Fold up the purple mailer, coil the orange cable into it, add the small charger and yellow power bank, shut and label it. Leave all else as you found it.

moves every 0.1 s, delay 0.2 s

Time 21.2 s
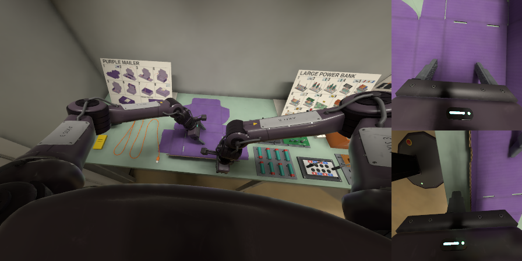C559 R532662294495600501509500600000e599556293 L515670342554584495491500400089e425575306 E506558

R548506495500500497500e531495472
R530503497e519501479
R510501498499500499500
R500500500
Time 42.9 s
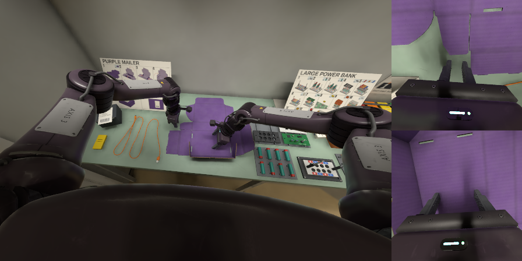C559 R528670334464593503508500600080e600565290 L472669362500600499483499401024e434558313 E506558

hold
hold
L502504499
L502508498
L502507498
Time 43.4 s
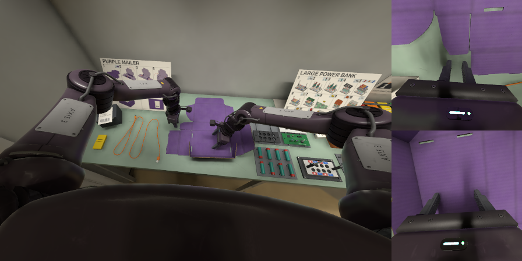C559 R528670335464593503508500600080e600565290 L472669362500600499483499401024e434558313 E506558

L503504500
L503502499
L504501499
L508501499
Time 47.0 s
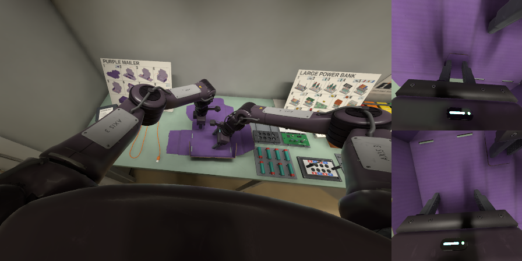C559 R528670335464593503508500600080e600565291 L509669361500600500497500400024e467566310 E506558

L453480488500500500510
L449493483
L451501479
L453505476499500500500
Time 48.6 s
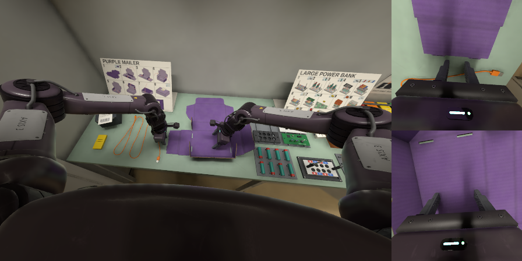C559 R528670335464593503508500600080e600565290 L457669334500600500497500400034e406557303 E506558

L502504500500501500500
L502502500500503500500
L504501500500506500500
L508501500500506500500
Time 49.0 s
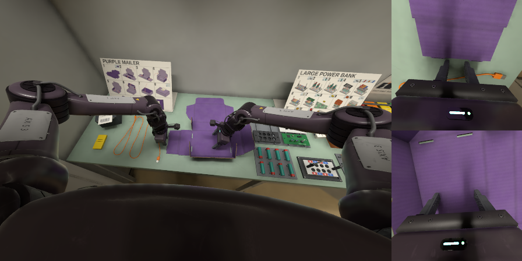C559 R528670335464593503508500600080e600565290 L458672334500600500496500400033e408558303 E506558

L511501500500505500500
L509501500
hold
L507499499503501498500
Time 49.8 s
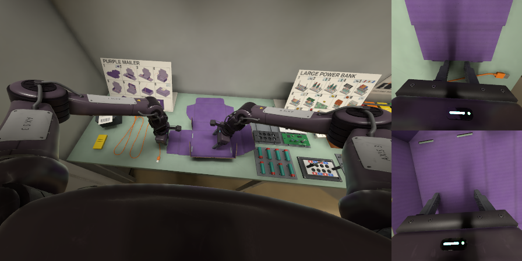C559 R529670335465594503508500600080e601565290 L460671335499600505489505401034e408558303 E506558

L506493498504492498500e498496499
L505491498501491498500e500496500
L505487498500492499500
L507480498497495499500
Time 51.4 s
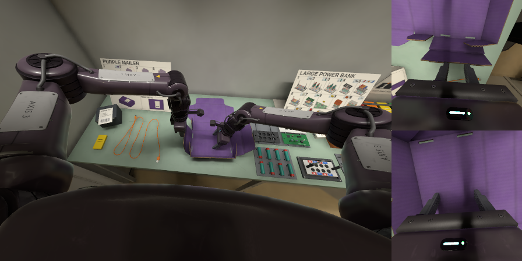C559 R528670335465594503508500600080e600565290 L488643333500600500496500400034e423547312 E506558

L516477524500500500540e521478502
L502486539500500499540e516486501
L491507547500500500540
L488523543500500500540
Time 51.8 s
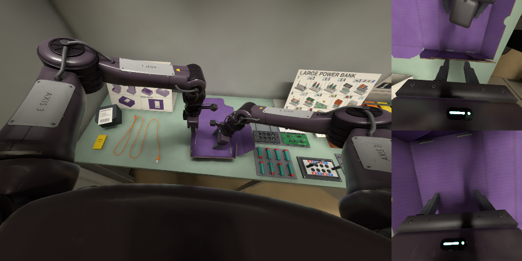C559 R528670335465593503508500600080e599565290 L500637339499600500496500400034e437540314 E506558

L491530532500500500540
L495521517501500500536
L498508504
hold
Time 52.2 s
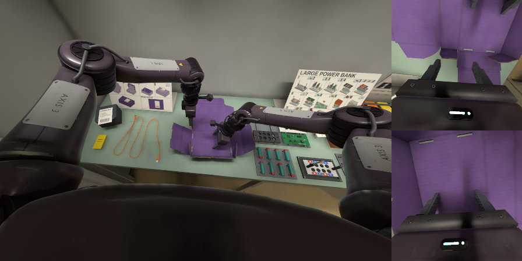C559 R528670334465594503508500600080e600564290 L496645356500600499496499400074e444544315 E506558

L500500499
hold
hold
hold
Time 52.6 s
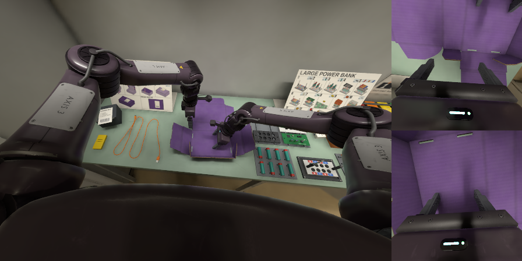C559 R528670335465594503508500600080e600565290 L496647358500600500496500400108e444545315 E506558

hold
hold
L499500499
hold
L499500500
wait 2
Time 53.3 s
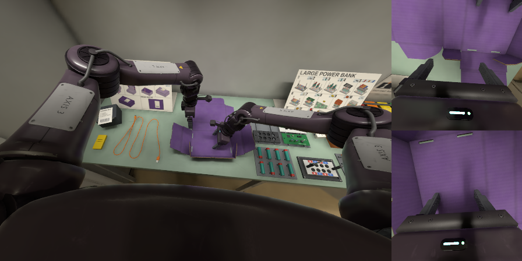C559 R528670335465594503508500600080e600565290 L495647358500600500496500400108e444545315 E506558

L501517499
L502534498
L502536496
L501526495500500500500
L500509489498500500500
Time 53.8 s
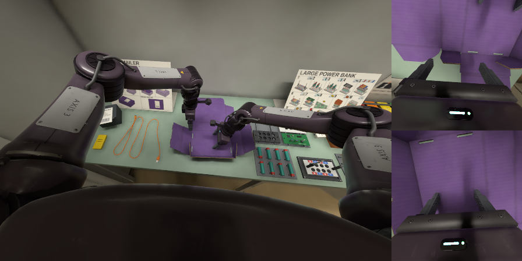C559 R528670335465594503508500600080e600565290 L496654357500600500496500400108e446550315 E506558

L499493484495500500500
L499484482492500500500
L499483479490500500500
L499485477489500500500
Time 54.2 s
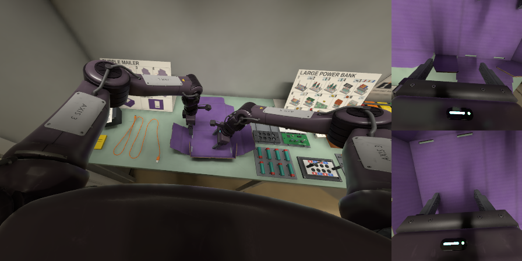C559 R528670334465593503508500600080e600564290 L496659353499600497497497400109e446553315 E506558

L499489474489501501500
L499493473489501501500
L499496473490500501500
L499501475492500500500
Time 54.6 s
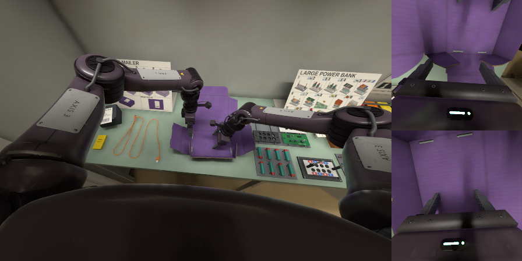C559 R528670334465593503508500600080e600565290 L496652346499599484496484401110e444550315 E506558

L499505478
L498507480
L498509482496500501490
L498510486498500501500
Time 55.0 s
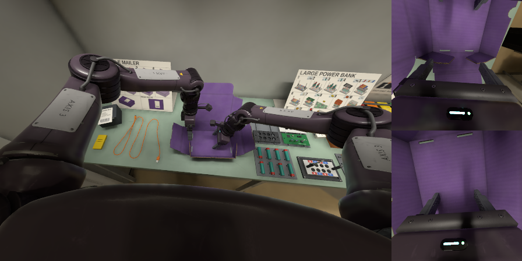C559 R528670335465593503508500600080e600565290 L496650338500597477497477403108e441550315 E506558

L498511489501501500482
L498511493503502500500
L499509498505504500484
L499506501505504500500
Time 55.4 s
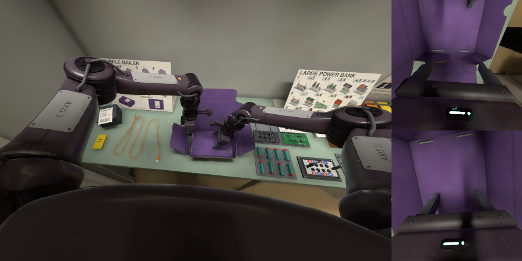C559 R528670335465593503508500600080e600565291 L495652333499598479496479402097e438551315 E506558

L499506501503503500490
L500506500502502500500
L500505501503501500493
L500506501503501500500
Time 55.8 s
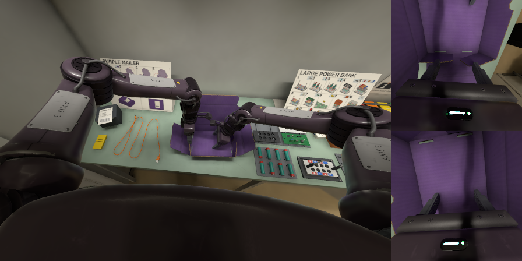C559 R528670335465594503508500600080e600565290 L495654333499599487491487401070e437551315 E506558

L500505501504501499493
L500507501505501499500
L500507501506500500493
L500508501508500500500
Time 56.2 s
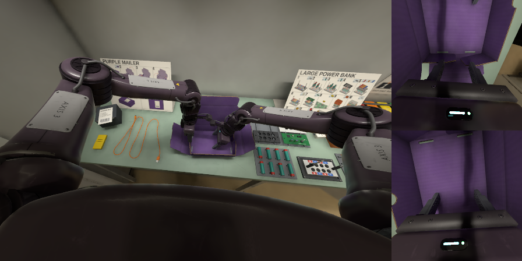C559 R528670335465593503508500600080e600565290 L495655335499600493490493401055e436551315 E506558

L500507500509499499494e495500499
L500508500509498499500
L500507500508498499497
L500507499505498500500
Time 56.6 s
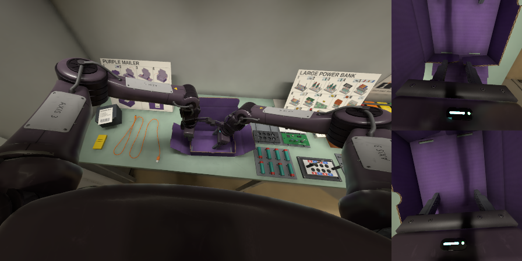C559 R528670335465593503508500600080e600565291 L495657336500600505491505401040e434551314 E506558

L501506500503498500496
L502507500502499500500
L501506501503500500500
L501506502503500500500
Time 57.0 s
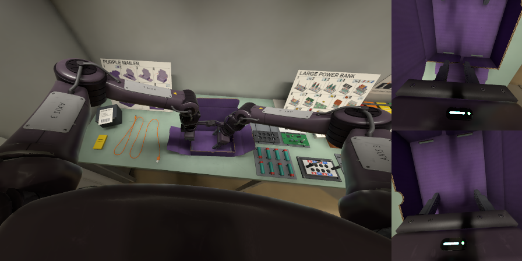C559 R528671335465594503508500600080e600565291 L496658336500599514494514401034e433552315 E506558

L500506502503500500500
hold
hold
R503502502500498498500
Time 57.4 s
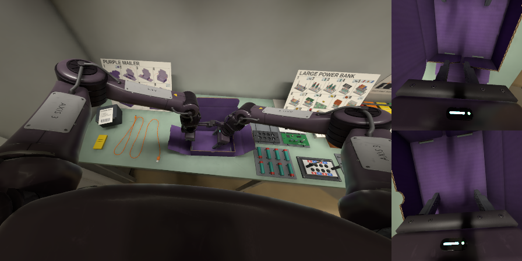C559 R528671335465594503508500600080e599565291 L496658336501598518493518402034e433552315 E506558

R504490507500496498480
R509472504500500499500
R515457494500507500500
R530456489501518501500
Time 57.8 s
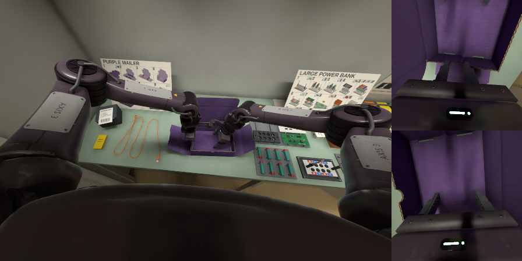C559 R529669336466594502506500600080e599564291 L496658336500598518493518402033e433552314 E506558

R543460490501527503500e545482460
R551464492501531504500e544484451
R553467494502533504500e537489448
R553473499503535504500e529492449
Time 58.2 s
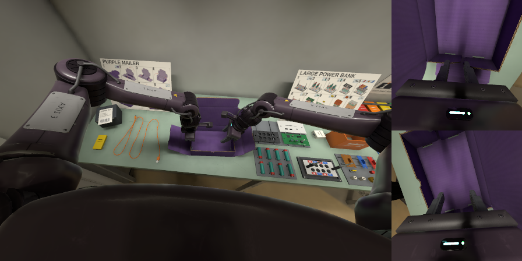C559 R541651333466593511530499595060e615555279 L496658336501598518493518402032e433552314 E506558

R554480503504537504500e524495449
R555488508508539505500e517497452
R555496511510541505500e511500459
R554500513511542504500
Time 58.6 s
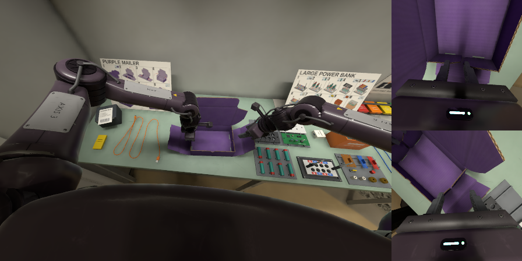C559 R565638333472590533574499567060e629551256 L496658336500598519493518402032e432552314 E506558

R551505513511540504500
R537523509508528503500
R520539505505514501500
R498531502502505500500
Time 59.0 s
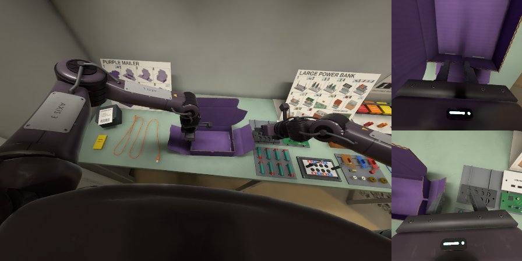C559 R588639338495581558599499511060e632552241 L496658336500598519493519402032e432552314 E506558

R482512501
R477497500
R479490500
R483488500
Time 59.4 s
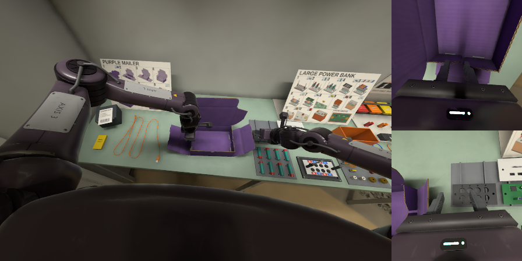C559 R590650340502579561600500497060e631556245 L496658336500598518493518402032e432552314 E506558

R482489500e497499510
R476494501e496500517
R468497501
R465498501
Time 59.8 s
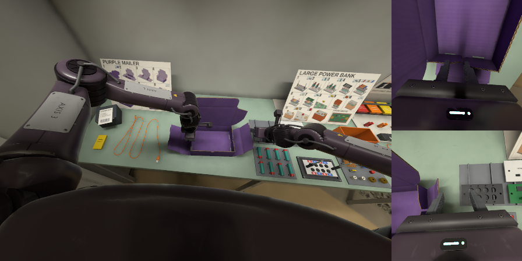C559 R583645340502579561600500497059e631555248 L496658336500598519493519402032e432552314 E506558

R465496501
R465497500
R465501500
R467507501e484509528
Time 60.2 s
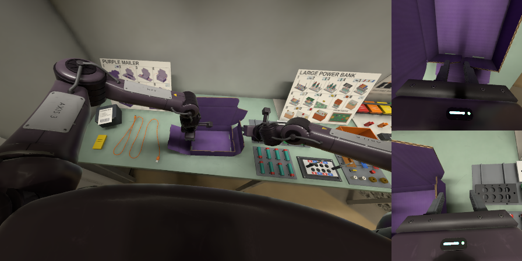C559 R569643340501579561600500497059e628557258 L496657336500598518493518402032e432552314 E506558

R470511501e483510526
R476515500e485510521
R480517500
R486516500
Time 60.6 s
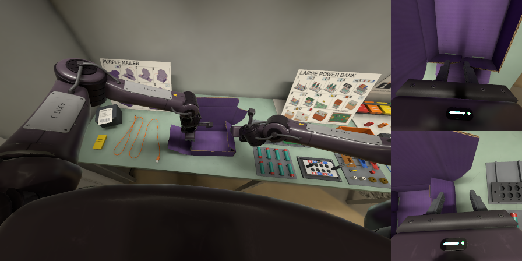C559 R555646340502579561600500497059e621561269 L496658336500598518493518402032e433552314 E506558

R492515499
R497516499
R500518499500500500489
R502520499
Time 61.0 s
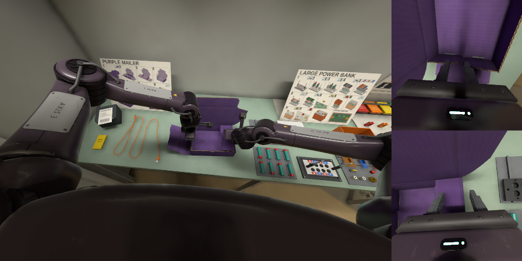C559 R550652340502579561600500497059e617565273 L496658336501598518493518402032e433552314 E506558

R505521499499499500477
R507519499e497502502
R509516499500500499480 L498506500500500500500
R507512499
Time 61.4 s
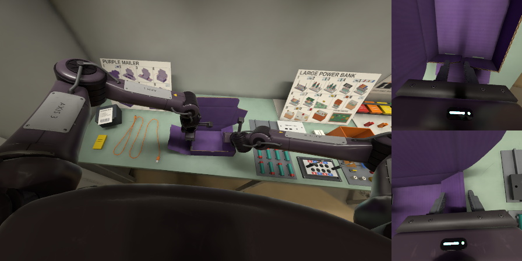C559 R550660340501579562600501498044e616568274 L497657336501598518493518402033e433552314 E506558

R506509499500500499490
R506505500499500495476
R505502500499500492500
R503501500499500490500
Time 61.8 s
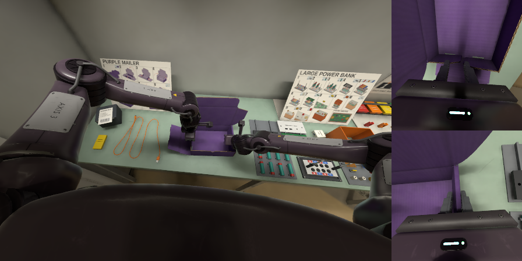C559 R553665340501579562600500498016e616568274 L497658336501598518493518402033e433552314 E506558

R503501500499501488500
R503502500499501489500
hold
R502502500500501499500
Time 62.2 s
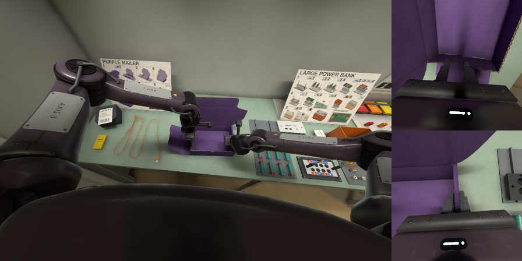C559 R554665340509578562599490498012e613569276 L497658336501598518493518402033e432552314 E506558

R501502500500501505500
R500501500500501508500
R500500500500501507500e505496496
R500500500500501503500
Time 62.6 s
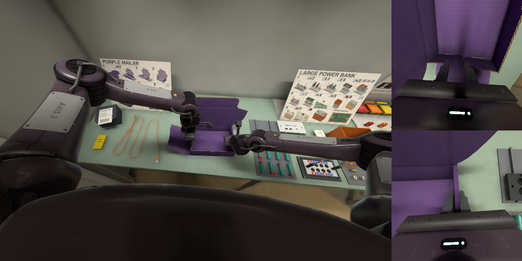C559 R553666340507579562600493498011e614569275 L497658336501598518493518402033e432552314 E506558

hold
hold
R500500500500500500506
R500501500
hold
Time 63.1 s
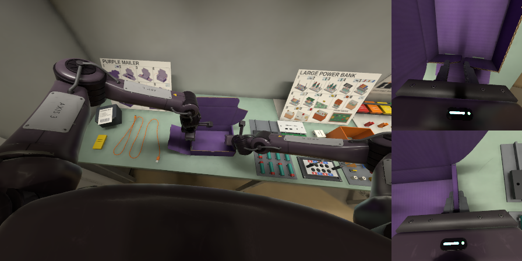C559 R553666340502579562600500497009e616568274 L497657336501598518493518402033e432552314 E506558

R500502500
R500504500
R501507500
R501510500
R501512500
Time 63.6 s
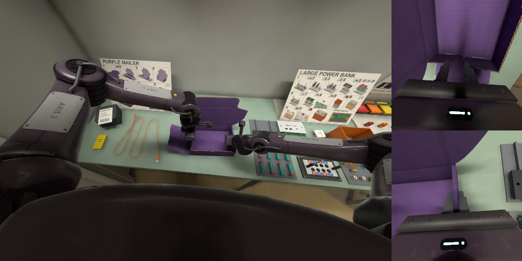C559 R553666341502579562600500497009e616568274 L497657336501598518493518402033e433552314 E506558

R500514500
R501514499
R501515499
hold
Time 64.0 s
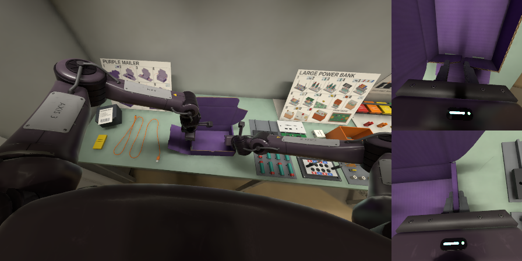C559 R553668341502579562600500497009e615569275 L497658337501598519494519402033e433552315 E506558

R501512500 L498504500498500501509
R501507500 L497489498492499501500
R501503500 L496473496486497500528e496485500
R501502500 L492466496489488494500e478484496
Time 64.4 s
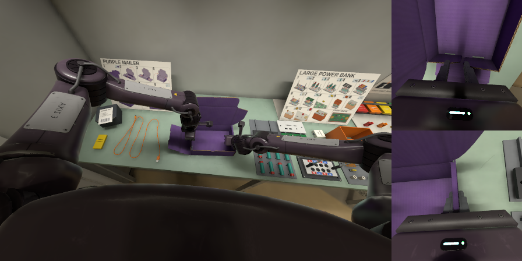C559 R554668341501580561600500497009e615569275 L496657337500599516494516401033e433552315 E506558

L486471494495479489500
L479477494501472485500
L476481497505467483500
L475486499505465483500
